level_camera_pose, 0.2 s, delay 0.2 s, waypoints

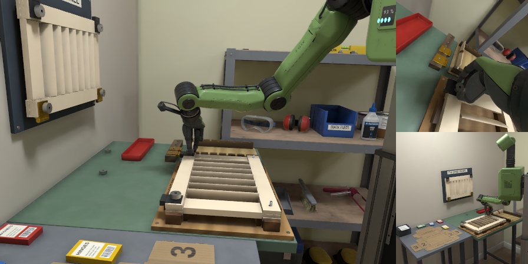R -13 302 1007, 3 100 -2, 25 1 97, 18, tips 11 26 124, 25 62 125, 5 57 123, -10 43 55. Base. Camera 364, 1 23 97, 100 -4 0
R497576502503600498525501597018t500500500i500500500m500500500r500500500 B500500500

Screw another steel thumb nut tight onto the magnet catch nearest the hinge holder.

R496576502503600498526502596038t503495501i500510500m501517503r500499507
